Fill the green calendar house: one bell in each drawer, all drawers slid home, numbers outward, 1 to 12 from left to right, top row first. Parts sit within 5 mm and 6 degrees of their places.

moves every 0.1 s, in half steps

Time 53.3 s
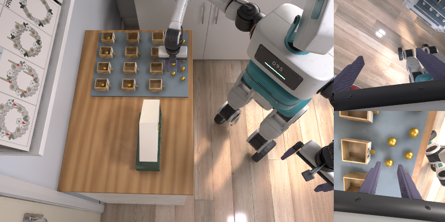C567 R498807434500600500600500497040e521733505 L605740293500600500435500576128e678684304

hold
R501514498
R501526498
R498534499
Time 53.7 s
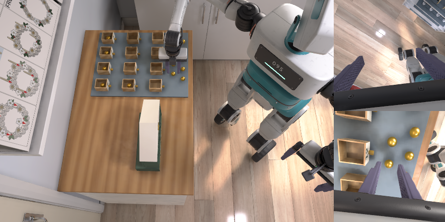C567 R498811433500600500600500497040e520734505 L605740293500600500435500576128e678684304

R498536499
R500534500
R500524500
R500512500
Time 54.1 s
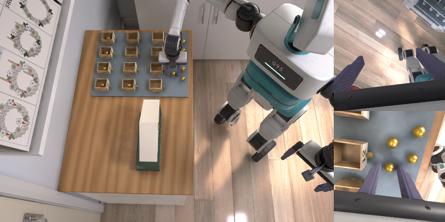C567 R498817433500600500600500497040e519735504 L605740293500600500435500576128e678684304

hold
hold
R500500500500500500460
hold
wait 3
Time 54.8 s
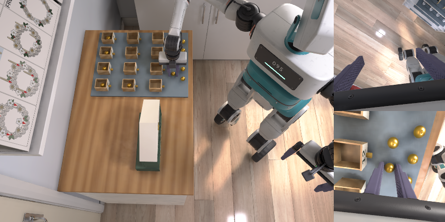C567 R498818433500600500600500497027e519735504 L605740293500600500435500576128e678684304

hold
hold
hold
R500482500
R500460500
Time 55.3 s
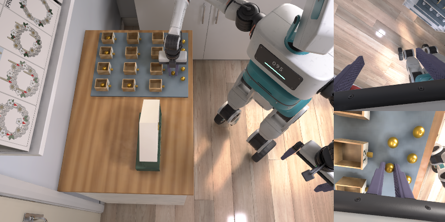C567 R498815433500600500600500497021e519734504 L605740293500600500435500576128e678684304

R496440501
R487434502
R463452506
R437476508
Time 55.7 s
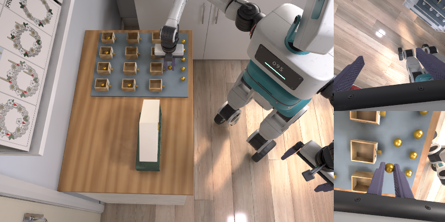C567 R492803434500600500600500497021e520733505 L605740293500600500435500576128e678684304

R416492510
R402498512
R400500514
R400502514e472498467
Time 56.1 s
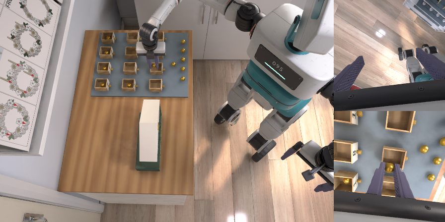C567 R474802437501600500600499497021e515734499 L605740293500600500435500576128e679684304

R400502514e472496462
R398502513e469498457
R402504512e469500451
R409504512
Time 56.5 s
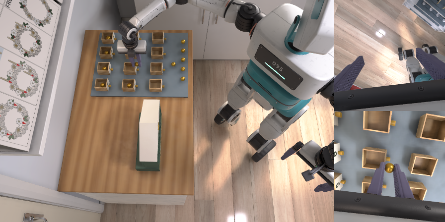C567 R450803440502600500600498497021e508733489 L605740293500600500435500576128e679684304

R433508509
R458512506
R478510504
hold
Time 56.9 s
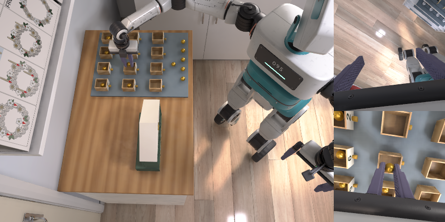C567 R442805441500600500600500497021e505734482 L605740293500600500435500576128e679684304

hold
hold
R500516500
R500532500
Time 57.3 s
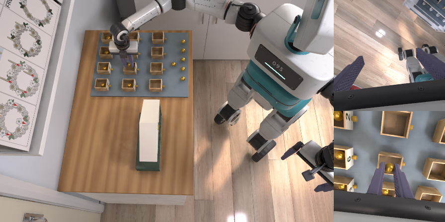C567 R442807441500600500600500497021e505734482 L605740293500600500435500576128e678684304

R500540500
R502540501
R502534499
R500526500499500502510
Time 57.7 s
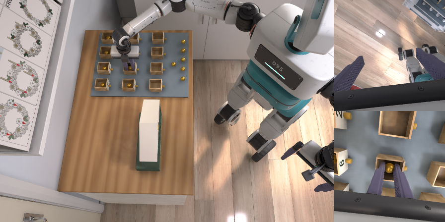C567 R442815441500600500600500497021e505737481 L605740293500600500435500576128e678684304

R500514500500500500506
hold
hold
hold
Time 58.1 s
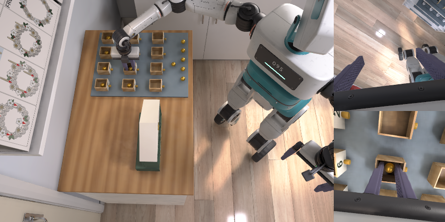C567 R442816441500600500600500497027e505738481 L605740293500600500435500576128e678684304

hold
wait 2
R500482500
R500460500
R504440501
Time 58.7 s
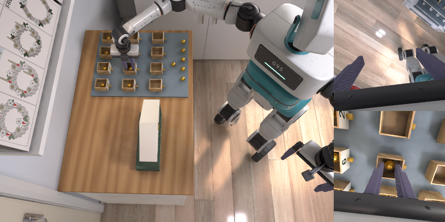C567 R442812441500600500600500497027e505736482 L605740293500600500435500576128e678684304

R514434502
R540454506
R567478508500498500513
R586494511
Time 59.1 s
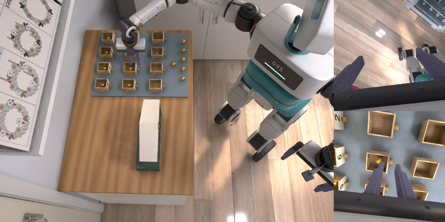C567 R453802442499600500600501498027e509733490 L605740293500600500435500576128e678684304

R597502512
R602506514
R603506512
R603504512
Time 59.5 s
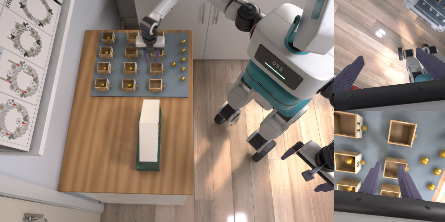C567 R475802445498600500600502498040e519733504 L605740293500600500435500576128e678684304

R603506512
R601510512
R593514511e543500538
R567520508e530502526
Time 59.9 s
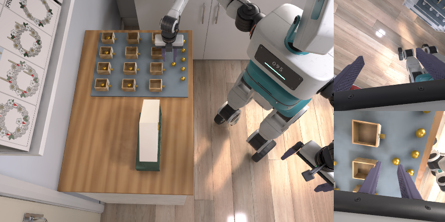C567 R496805448499600500600501498040e530732514 L605741293500600500435500576128e678684304

R536524505e515502513
R516516503e503500503
Re499500502
hold
